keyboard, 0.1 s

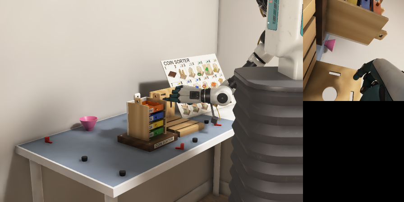R 90 394 1578, -62 26 74, -78 -27 -56, 47, tips 16 5 124, 15 89 126, 6 44 74, -10 41 66, -21 39 59. Base. Camera 516, 0 24 97, 100 1 0

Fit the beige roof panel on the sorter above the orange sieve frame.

> d5 f8 w9 i2 q2 l3 x1
